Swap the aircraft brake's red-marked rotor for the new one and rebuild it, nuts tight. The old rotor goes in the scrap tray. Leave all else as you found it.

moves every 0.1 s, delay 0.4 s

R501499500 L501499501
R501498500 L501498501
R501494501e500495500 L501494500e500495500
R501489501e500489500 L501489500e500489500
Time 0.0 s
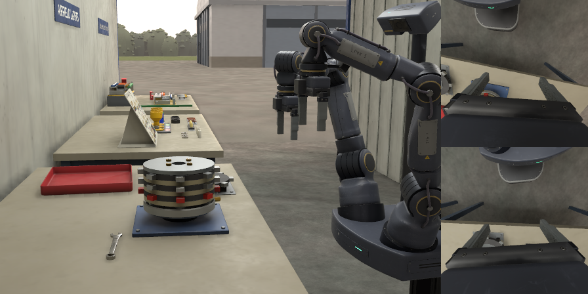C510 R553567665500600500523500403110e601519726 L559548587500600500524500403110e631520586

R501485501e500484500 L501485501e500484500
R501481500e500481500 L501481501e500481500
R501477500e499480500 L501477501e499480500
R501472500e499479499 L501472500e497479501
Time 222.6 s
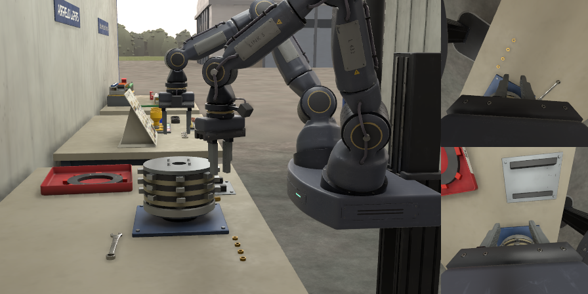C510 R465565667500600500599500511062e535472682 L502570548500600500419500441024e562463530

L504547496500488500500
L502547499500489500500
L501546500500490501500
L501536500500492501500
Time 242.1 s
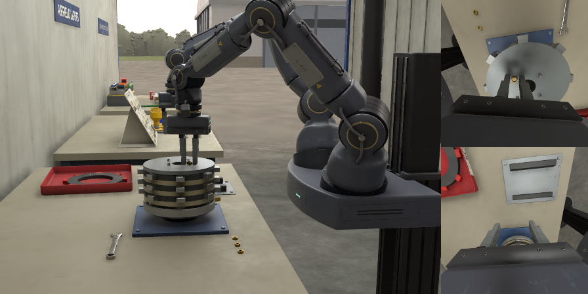C510 R465565668500600500599500510062e535472682 L479575599500600500400500502019e528478551

L501500499500443500500
L501500500500442500500
L502499500500444500500
L501499499500443500500
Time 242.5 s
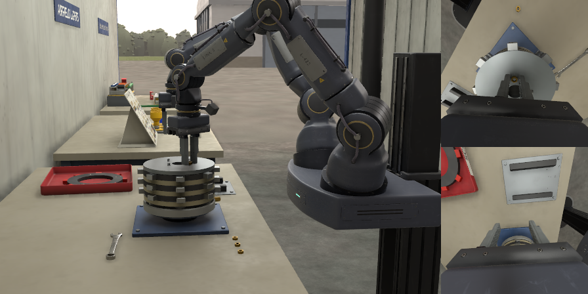C510 R465565668500600500599500510062e535472682 L479575599501600500434500425019e533475559

L501500499500443500500
L501499500500444500500
L501499499500444500500
L501500499500443500500
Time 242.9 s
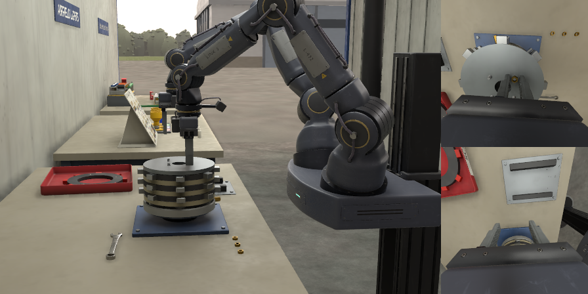C510 R465565668500600500599500510062e535472682 L479575600501600500516500401019e536473566

L501500499500443500500
L501499499500443500500
L502499499500444500500
L502499499500444500500
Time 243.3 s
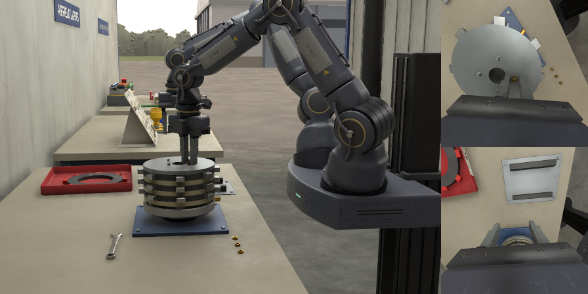C510 R465565668500600500599500510062e535472682 L479575600500600501586500449019e540473574

L501500499499457500490
L501500499499480500500
L501499499500495501500
L501499499
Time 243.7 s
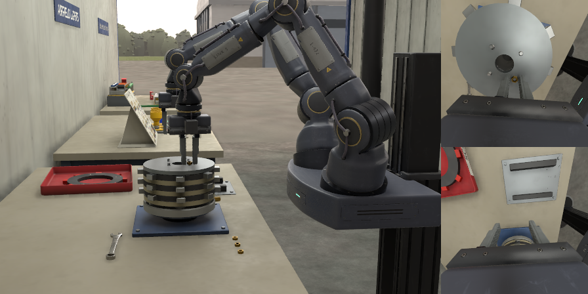C510 R465565668500600500599500510062e535472682 L479575600500600501594500533019e544474583

L501499499500500500495
hold
hold
L501499499500500500504
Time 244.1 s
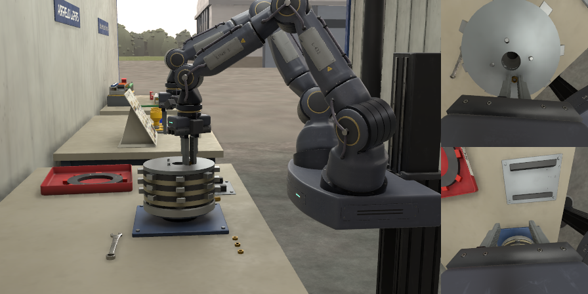C510 R465565668500600500599500510062e535472682 L479575600499600500581500559013e545475588

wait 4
L501499499500524500500
L501499499500549500500
L501499499501556500500
L501499499501557500500
L501499499500557500500
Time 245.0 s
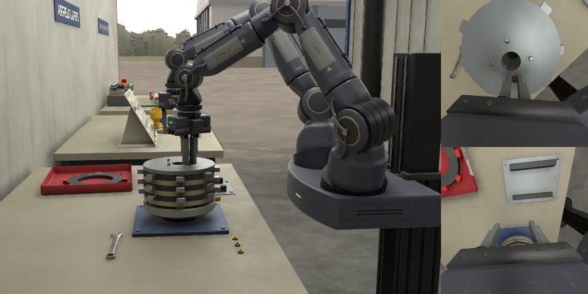C510 R465565668500600500599500510062e535472682 L479575600500600500581500559012e545475588

L501499499500556500500
L501499499500557500500
L501499499501557500500
L501499499501557500500
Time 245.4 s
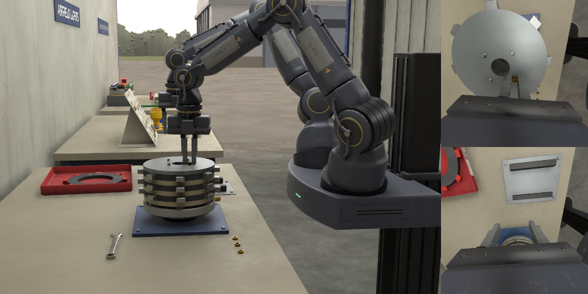C510 R465565668500600500599500510062e535472682 L479575600500600500598500482012e542473579

L501499499500557500500
L501499499500558500500
L501499499500558500500
L501499499500558500500
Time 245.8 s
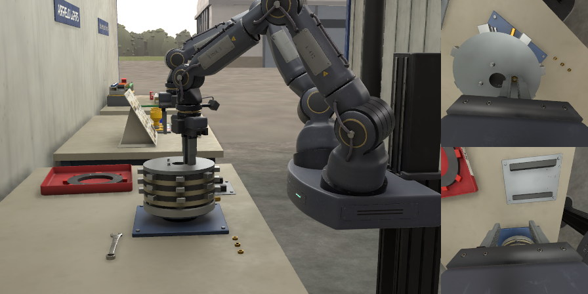C510 R465565668500600500599500510062e535472682 L479575600500600500550500413012e538473570

L501499499500556500500
L501499499500556500500
L501499499500558500500
L501499499500558500500
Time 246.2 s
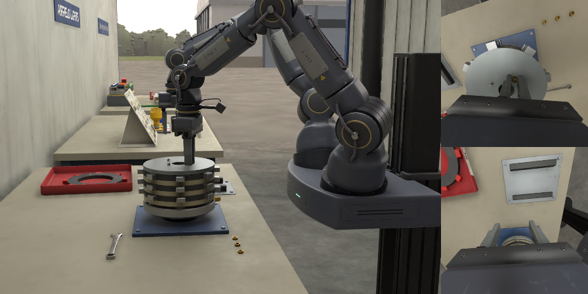C510 R465565668500600500599500510062e535472682 L479575600501600500466500406012e534474562

L501499499500556500500
L501499499500556500500
L501499499501556500500
L501499499501557500500
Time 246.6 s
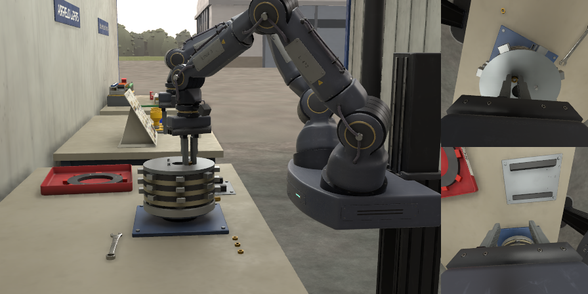C510 R465565668500600500599500510062e535472682 L479575600501600499406500466012e530477555

L501499499500558500500
L501499499500557500500
L501499499500552500510
L501499499500533500507
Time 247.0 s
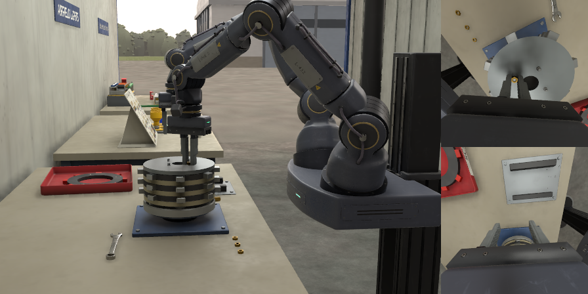C510 R465565668500600500599500510062e535472682 L479575600500600499413500549012e527480549

L501499499500511500500
hold
hold
hold
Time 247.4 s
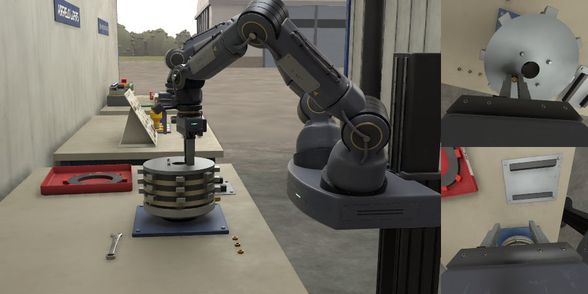C510 R465565668500600500599500510062e535472682 L479575600500600500480500598012e523484543

L501499500500496500500
L501499500500476500500
L502500500500455501500
L502499500500444501500
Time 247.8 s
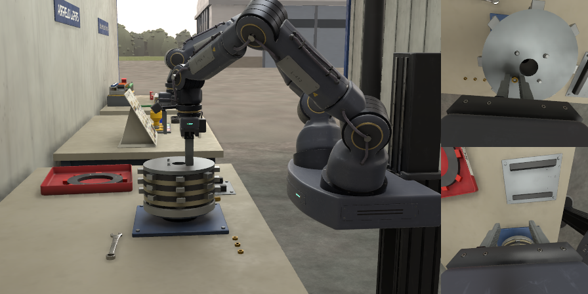C510 R465565668500600500599500510062e535472682 L479575599500600499490501599019e523485543

L501499499500443500500
L501500499500443500500
L501499499500443500500
L501499499500443500500
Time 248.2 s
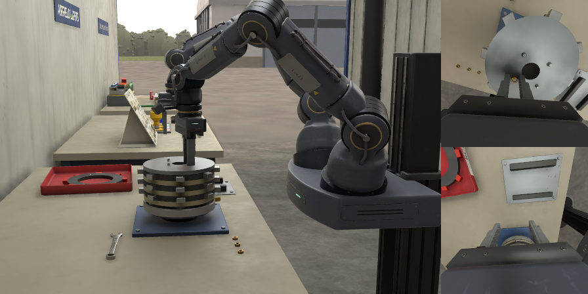C510 R465565668500600500599500510062e535472682 L479575600500600499455500589019e525483545

L501499500500443500500
L501499500500443500500
L501499499500442500500
L501500499500444500500
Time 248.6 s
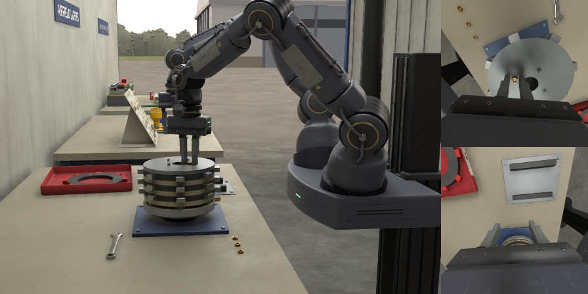C510 R465565668500600500599500510062e535472682 L479575599500600499403501524019e528479551

L502500499500443500500
L501499499500442500500
L501499500500443500500
L501500500500444500500
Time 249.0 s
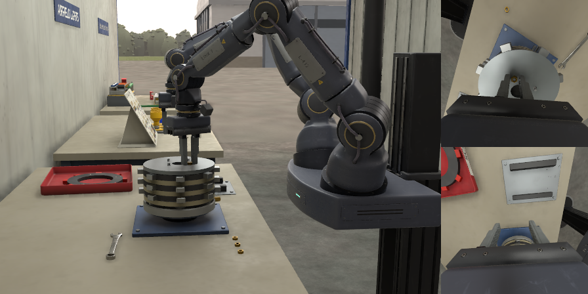C510 R465565668500600500599500510062e535472682 L479575600501600500420501440019e531476557

L501500499500443500500e509497522
L501499499500444500500
L501499500500443500500
L501499499500442500500
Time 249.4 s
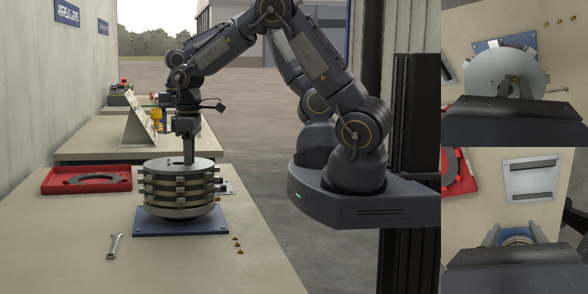C510 R465565668500600500599500510062e535472682 L479575600501600500494501400019e535474564

L501499499500443500500
L502499499500442500500
L502500499500443500500
L501500499499443500500
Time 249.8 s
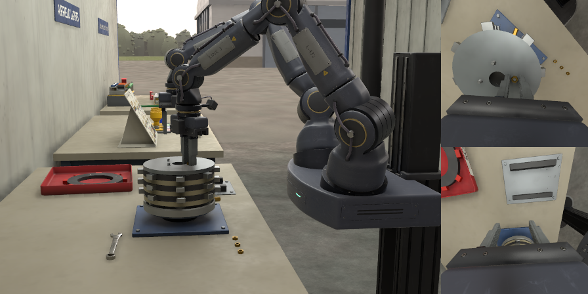C510 R465565668500600500599500510062e535472682 L479575600500600501573500431019e539473573

L501499499500448500490
L501499499500468500500
L501500499500489500500
hold
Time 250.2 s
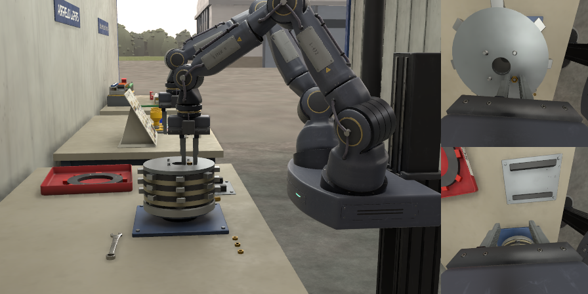C510 R465565668500600500599500510062e535472682 L479575600500600501599500512019e543473582

L501499499500500501495
hold
L501499499500504500500
L501499499500525500504
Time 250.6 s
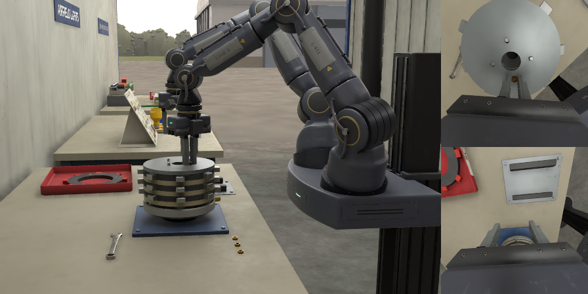C510 R465565668500600500599500510062e535472682 L479575600500600500581500559013e545475588

L501499499500546500500
L501499499500555500500
L501499499501557500500
L501499499501557500500
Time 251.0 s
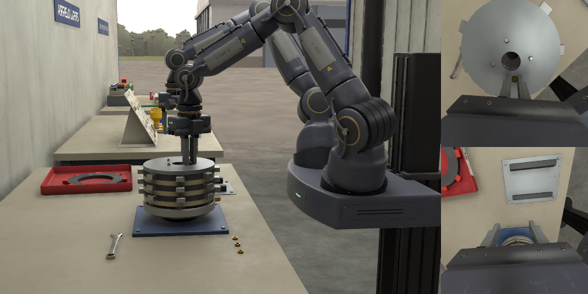C510 R465565668500600500599500510062e535472682 L479575600500600500582500557012e545475588

L501499499500557500500
L501499499500557500500
L501499499500556500500
L501499499500557500500
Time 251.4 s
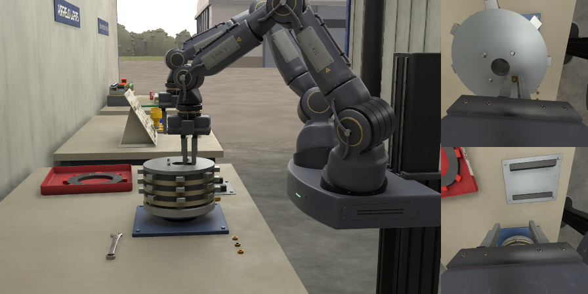C510 R465565668500600500599500510062e535472682 L479575600500600500599500483012e542473579

L501499499500556500500
L501499499500558500500
L501499499500558500500
L501499499500557500500
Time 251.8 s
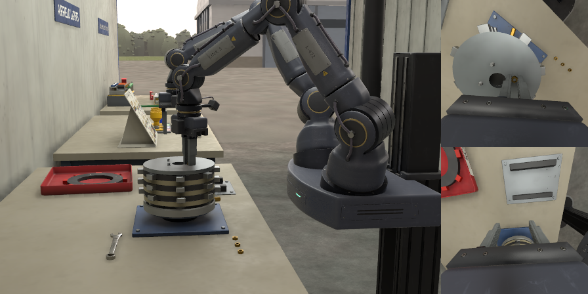C510 R465565668500600500599500510062e535472682 L479575600500600500550500413012e538473570

L501499499500557500500
L501499499500556500500
L501499499500558500500
L501499499500557500500
